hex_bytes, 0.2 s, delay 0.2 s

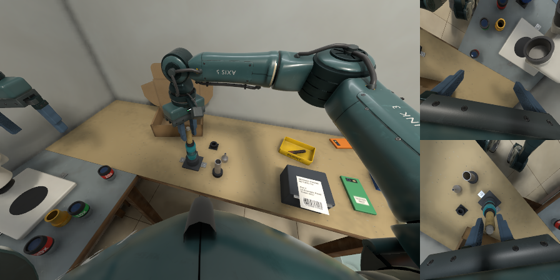R -71 318 338, 0 100 -1, -73 -1 -68, 30. L -449 238 276, 0 100 0, -100 0 -5, 110. Base. Head -3 46. Camera 481, 0 72 70, 100 0 0

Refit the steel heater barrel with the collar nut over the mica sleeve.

81D7F56227FF80184BAA4800800800800800800000800800800800800
